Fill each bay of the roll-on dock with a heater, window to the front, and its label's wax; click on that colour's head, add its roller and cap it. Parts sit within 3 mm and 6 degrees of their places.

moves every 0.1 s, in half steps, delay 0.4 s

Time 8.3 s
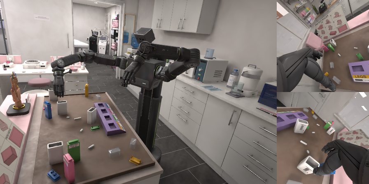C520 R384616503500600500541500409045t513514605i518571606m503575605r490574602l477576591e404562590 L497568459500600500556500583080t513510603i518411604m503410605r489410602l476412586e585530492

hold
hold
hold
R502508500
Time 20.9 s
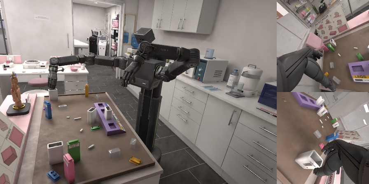C520 R342622555478597486554500416053t512506604i518572605m503572605r490573602l477575592e400571616 L497568459500600500556500583080t513510603i518411604m503410605r489410602l476412586e585531492

R504534501t500513500i500487500m500488500r500488500l500489500
Rt500512500i500488500m500488500r500488500l500490499
R504506501498500500500t500502500i500499500m501500500r500494500
Rt501506499i500499500m500502500r500498499l500498500
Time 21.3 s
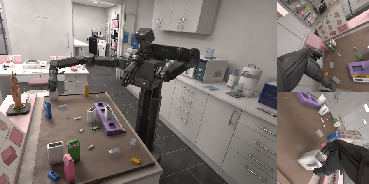C520 R343630555479597487554500416047t512509604i518569605m503569605r490570603l477571592e400574615 L497568459500600500556500583080t513510603i518411604m503410605r489410602l476412586e585531492

Rt502515497i500495499m500500499r500498499
Rt502518496i500492498m500497499r500496499
Rt501516496r500497499
Rt501518496i499489498m500494499r500496499l500496500
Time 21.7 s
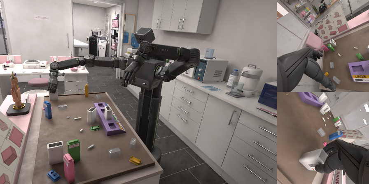C520 R343632555479597486554500416034t512516605i518562605m504563605r489561603l477562591e400575615 L497568459500600500556500583080t513510603i518411604m503410605r489410602l476412586e585531492

R506496499
R515484499500506500500l500499500
R528466496500512500500t501519495l500499500
R551438490500524500500e510460578
R577414486500534502500e516456597
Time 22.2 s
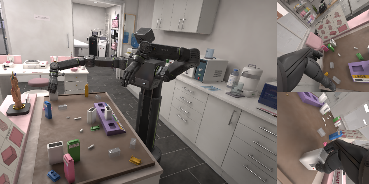C520 R343632555479597486554500416031t513518604i518561605m503562605r489561602l477561592e400575615 L497568459500600500556500583080t513510603i518411604m503410605r489410602l476412586e585531492

R594414481500540502500
R603428479498544500500
R605454477498546500500
R603476477498546498500
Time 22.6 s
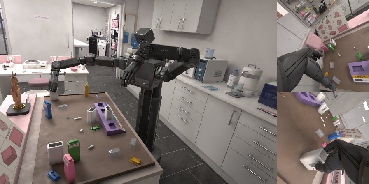C520 R346628554478597488549500413031t513518604i517561605m503561605r489561602l477560592e401572622 L496568459500600500556500583080t513510603i518411604m503410605r489410602l476412586e585531492

R603490477500546498500
R603496479500546498500t499519495i500489497r501497500l501499500
R603498479500546500500
R603496479498546500500
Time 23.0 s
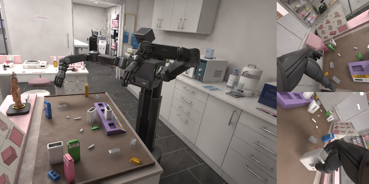C520 R364616550474596495523501403031t513518604i517561605m503561605r489561602l477560592e405569639 L497568459500600500556500583080t513510603i518411604m503410605r489410602l476412586e585530492

R603496479498546500500
R601496478498546500500e489478463
R601496478498546500500
R599496478498546500500
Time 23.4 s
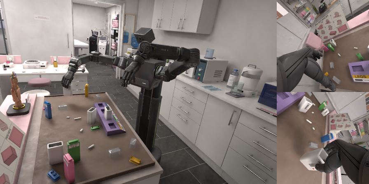C520 R380615547474597502497502400031t513518604i517561605m503561605r489561602l477560592e406569642 L497568459500600500556500583080t513510603i518411604m503410605r489410602l476412586e585530492

R599498478500546498500
R601498478500546498500
R601498478500546498500t498519495i500489498l500500499e492444384
R603498479500546498500e507410369
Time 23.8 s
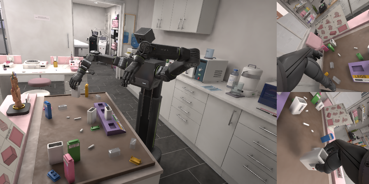C520 R395615544475596508474501403031t513518604i517561605m503561605r490561602l477560592e405567638 L497568459500600500556500583080t513510603i518411604m503410605r489410602l476412586e585530492

R601498478500546500500e531376353
R598498480500546500500e557362346
R596502481500548500500e578374345
R595510483500548500500e591398348
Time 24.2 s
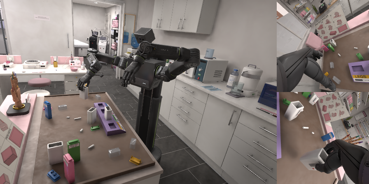C520 R414615540479597515447501415031t513518604i517561605m503561605r490561602l477560592e402557618 L497568459500600500556500583080t513510603i518411604m503410605r489410602l476412586e585531492

R592522483500544500500e600426354
R585532485500540500500e599450368
R562528489500528500500e579470404
R538518494500518498500e553484444
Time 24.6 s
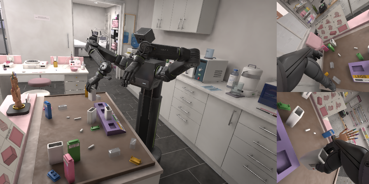C520 R430616536484597520426501432031t512518604i518561605m503561605r490561603l477561591e413536592 L497568459500600500556500583080t513510603i518411604m503410605r489410602l476412586e585530492

Re528492475
hold
hold
R502498502500500500500
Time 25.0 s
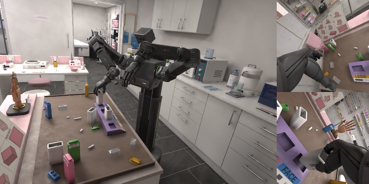C520 R442620534488597523414501449031t512518604i518561605m503561605r490561603l477561591e425529576 L497568459500600500556500583080t513510603i518411604m503410605r489410602l476412586e585530492

hold
hold
R500500502500502502500
R499502504498506502500e512496490
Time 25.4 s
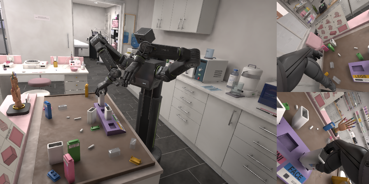C520 R444621533489597523412502452031t512518604i518561605m503561605r490561603l477561591e428528573 L497568459500600500556500583080t513510603i518411604m503410605r489410602l476412586e585530492

R499506504497508504500e519492486
R499508504e524490485
R500510502e521492486
R500512502e521492488
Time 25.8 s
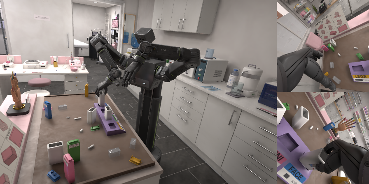C520 R444621533489597524412501452031t512518604i518561605m503561605r490561603l477561591e429528573 L497568459500600500556500583080t513510603i518411604m503410605r489410602l476412586e585530492

R502512502e517496487
R500512502e511500488
R500510502
R500512502
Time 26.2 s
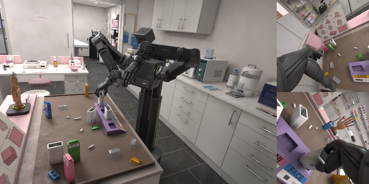C520 R444623533488597523411500455031t512518604i518561605m503561605r490561603l477561591e432526570 L497568459500600500556500583080t513510603i518411604m503410605r489410602l476412586e585531492

R502512502
R502512502
R501512504
R499512504
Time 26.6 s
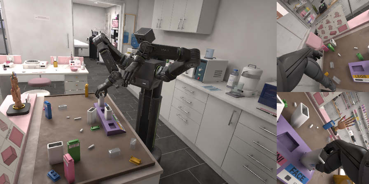C520 R444625533488597523411500455031t512518604i518561605m503561605r490561603l477561591e434526569 L497568459500600500556500583080t513510603i518411604m503410605r489410602l476412586e585530492

hold
R500504502
hold
hold
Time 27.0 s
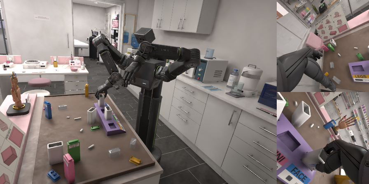C520 R444627533488597523411500455031t512518604i518561605m503561605r490561603l477561591e434528567 L497568459500600500556500583080t513510603i518411604m503410605r489410602l476412586e585530492

hold
R502502502t500510498i500495499m500497499r500498500
R502504502t501500500i500499500m500499500r500499500
Rt500499500i500501500m500501500r500501500l500501500
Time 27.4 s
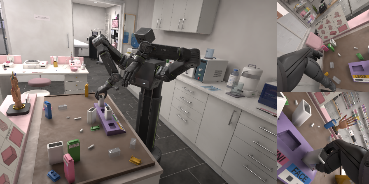C520 R444628533488597523411500455031t512518604i518561605m503561605r490561603l477561591e434528567 L497568459500600500556500583080t513510603i518411604m503410605r489410602l476412586e585530492

Rt500499500i500502500m500502500r500502500l500502500
Rt500499500i500503500m500503500r500503500l500503500
R500496502t500498500i500503500m500503500r500503500l500504500
R500474502t500493500i500506500m500506500r500507500l501507500
R498448502l500508500
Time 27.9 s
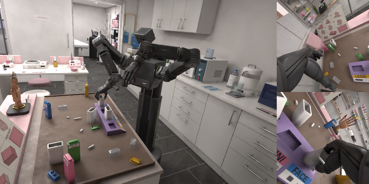C520 R444629533488597523411500455034t512515604i518563605m503563605r489562603l477562591e434529566 L497568459500600500556500583080t513510603i518411604m503410605r489410602l476412586e585530492

R489420496
R474406488498496498500t501498500
R445418470495492497500t501500500r500500499e476468575
R416444452493486496500t501504500i500497500m500497500r500497499l500497501e464492564
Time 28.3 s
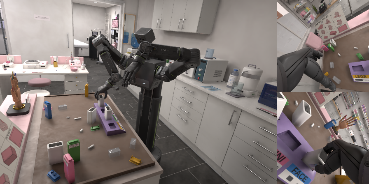C520 R444626533488597523411500455045t512510604i518568605m503568605r489569603l477569591e434527568 L497568459500600500556500583080t513510603i518411604m503410605r489410602l476412586e585530492

R394470439491484496500t500505500i500498500m501499500e455514548
R385488433491482496500t500511499i500495500m501498500e439540538
R384496430489482494500t500502500i500499500m500499500l500499500e421568534
R383500432489482496500t500499500m500498500e413592533
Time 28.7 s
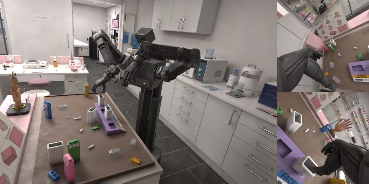C520 R439613530489597521412500453047t513509604i518569605m503569605r489570602l477572591e431521578 L497568459500600500556500583080t513510603i518411604m503410605r489410602l476412586e585530492

R381500432489482496500e418604532
R379502434489482496500e430608524
R379502434489482494500e448596512
R379502434489482494500t500499500
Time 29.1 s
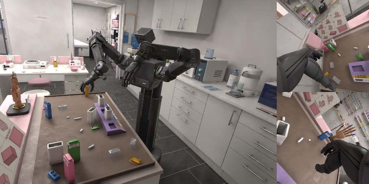C520 R418611516491599514418501443038t513515604i518566605m503567605r489567602l477568592e418530587 L497568459500600500556500583080t513510603i518411604m503410605r489410602l476412586e585530492

R381502432489482494500
R382504430489482494500
R384516429489482494500
R386526431489482494500
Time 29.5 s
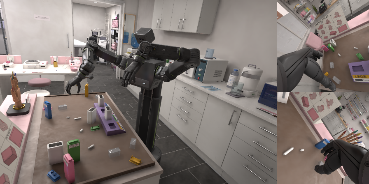C520 R398611505494599509424501434040t513513604i518566605m504566605r489567602l477568592e409545589 L497568459500600500556500583080t513510603i518411604m503410605r489410602l476412586e585531492

R400530440491484496500
R420526452493488496500
R453518472
R479508485
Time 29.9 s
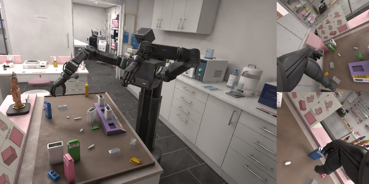C520 R381612494498600504431501428041t512513604i518566605m504566605r489567602l477568592e408552585 L497568459500600500556500583080t513510603i518411604m503410605r489410602l476412586e585531492

hold
R502500500498500502500
hold
hold
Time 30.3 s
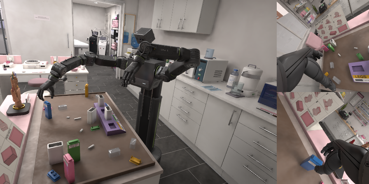C520 R368616486500600501436501423041t512513604i518566605m504566605r489567602l477568592e411563574 L497568459500600500556500583080t513510603i518411604m503410605r489410602l476412586e585531492

hold
hold
hold
R504498503
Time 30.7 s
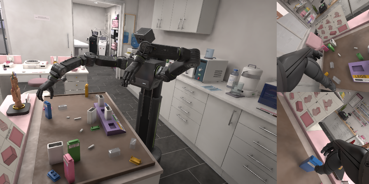C520 R368616486500600500436500423041t512513604i518566605m504566605r489567602l477568592e411564574 L497568459500600500556500583080t513510603i518411604m503410605r489410602l476412586e585531492

R506498501
hold
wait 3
R501510504500498500500
R501522504500496498500e504510493
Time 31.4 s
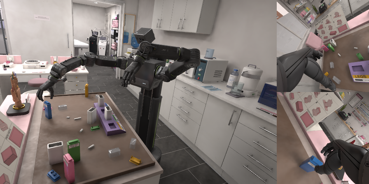C520 R368616486500600500436500423041t512513604i518566605m504566605r489567602l477568592e411563574 L497568459500600500556500583080t513510603i518411604m503410605r489410602l476412586e585531492

R499538506500494498500
R499548504t500503500i500497500m500497500r500497500l500498500
R501546504t500508500i500492500m500492500r500492500l500492500
R502534502t500512500i500488500m500488500r500488500l500489500
R504518503t500511500i500488500m500488500r500488500l500489500
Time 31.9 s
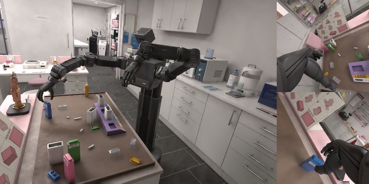C520 R368618486500600500437500423041t512513604i518566605m504566605r489567602l477568592e411564574 L497568459500600500556500583080t513510603i518411604m503410605r489410602l476412586e585531492

R504508503t500509500i500494500m500495500r500495500l500495500
Rt500499500i500498500m500499500r500495500l500494500
Rt501508498i500496499m500499499r500499500l500495500
Rt502516494i500491497m500496498
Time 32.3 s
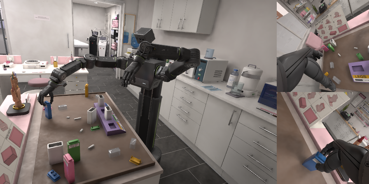C520 R368626486501600500438501422020t513522604i518556606m504555605r489556602l477558592e411568573 L497568459500600500556500583080t513510603i518411604m503410605r489410602l476412586e585530492

Rt503523492i499489496m500495498r500498499
Rt502521493
R504496503t502521493i499487496m500493498r501497499l500498500
R512490509
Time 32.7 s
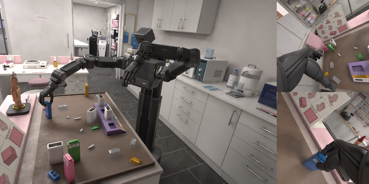C520 R368626486500600500438500422019t512522605i518554606m503555605r489554602l477552592e411568573 L497568459500600500556500583080t513510603i518411604m503410605r489410602l476412586e585530492

R527478518498504500500
R556460536498508500500
R581442554500512500500e479426569
R600432566500514500500e484418574
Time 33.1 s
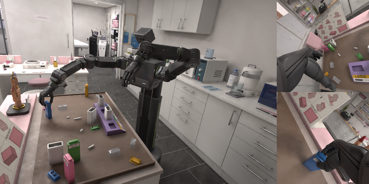C520 R369626486500600500438501422017t513524604i517555606m503554605r490554602l477550592e411568574 L497568459500600500556500583080t513510603i518411604m503410605r489410602l476412586e585530492

R607430572500516500500
R610430570500516498500
R610430570502516498500t500521492
R610430570502516498500e506446548
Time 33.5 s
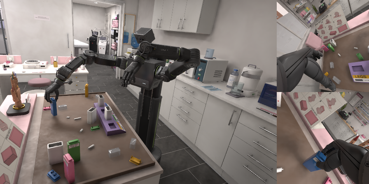C520 R377620492500600499435500424017t513524604i517555606m503554605r490553602l477550592e408561581 L497568459500600500556500583080t513510603i518411604m503410605r489410602l476412586e585530492

R610430570502516498500
R610428570502516500500
R610430570502516500500
R610434570502516500500e526440524
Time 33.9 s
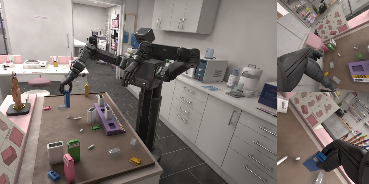C520 R398607504500600499427499432017t513524604i517555606m503554605r490553602l477550592e407547595 L497568459500600500556500583080t513510603i518411604m503410605r489410602l476412586e585531492

R610444570502516498500e541418519
R610464570502516498500e553410511
R610486570502518498500e561412501
R608512570502518498500e560426488
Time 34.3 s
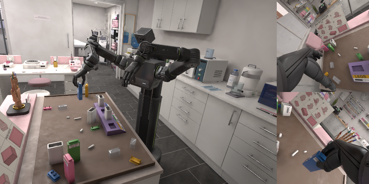C520 R413597514499600499422499438017t513524604i517555606m503554605r490553602l477550592e408541601 L497568459500600500556500583080t513510603i518411604m503410605r489410602l476412586e585530492

R599528564502516498500e564432477
R575530551502512498500e550450474
R548522533e535468479
R525510518t499520493i500486495m501493497r500498500
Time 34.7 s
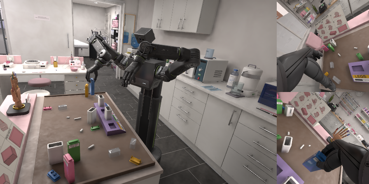C520 R434593527500600499416499446017t513524604i517555606m503554605r490553602l477550592e418525603 L497568459500600500556500583080t513510603i518411604m503410605r489410602l476412586e585531492

R511504508
hold
hold
hold
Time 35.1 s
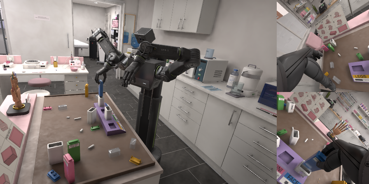C520 R444597533500600499413500451017t513524604i517555606m503554605r490553602l477550592e424518600 L497568459500600500556500583080t513510603i518411604m503410605r489410602l476412586e585530492

R502500502502502502500
R500502500504502503500
R500506500504504503500i500488496r500496499
R500510500
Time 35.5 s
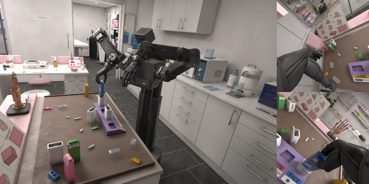C520 R444597534500600500413500451017t512524604i518554605m504554605r490554602l477550592e425518600 L497568459500600500556500583080t513510603i518411604m503410605r489410602l476412586e585530492

R502512502
R502512502
R501512504
R501512504
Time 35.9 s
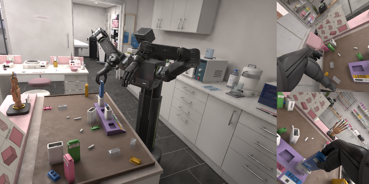C520 R444598533499600502412500453017t512524604i518554605m504554605r490554602l477550592e426518597 L497568459500600500556500583080t513510603i518411604m503410605r489410602l476412586e585530492

R500512502
R500512502
R500512502
hold
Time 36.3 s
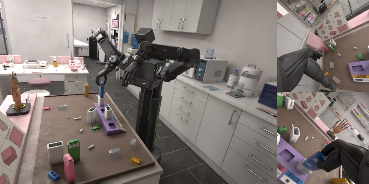C520 R444600533499600502412500453017t512524604i518554605m504554605r490554602l477550592e425518596 L497568459500600500556500583080t513510603i518411604m503410605r489410602l476412586e585530492

hold
hold
hold
R502510502t501521493
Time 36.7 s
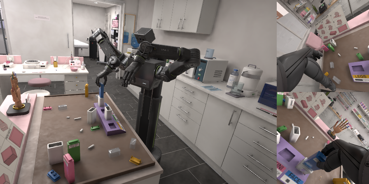C520 R444602533499600502412500453017t512524604i518554605m504554605r490554602l477550592e425519595 L497568459500600500556500583080t513510603i518411604m503410605r489410602l476412586e585530492

R502522502
R502538502
R500550502
R500556502
R500560502e497524456
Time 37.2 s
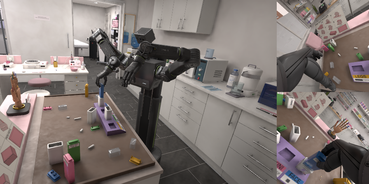C520 R444604533499600502412500453017t512524604i518554605m504554605r490554602l477550592e425519594 L497568459500600500556500583080t513510603i518411604m503410605r489410602l476412586e585530492

R502560502
R502556502
R502544502
R502530502t501516495i499491497m500495498r500497499
